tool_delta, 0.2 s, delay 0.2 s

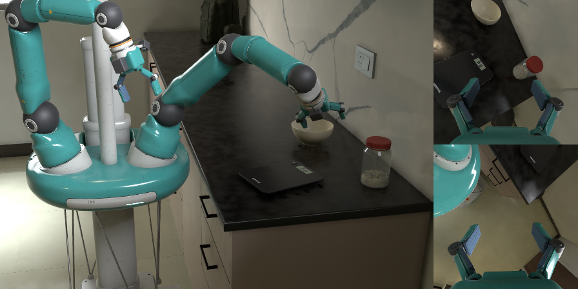R -199 466 1513, 33 94 -1, 86 -31 -41, 96. L 303 544 1559, 39 68 62, 92 -32 -22, 96. Camera 770, 0 37 93, 100 0 0

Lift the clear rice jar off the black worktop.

R525507515486501525500 L468544541485527519500
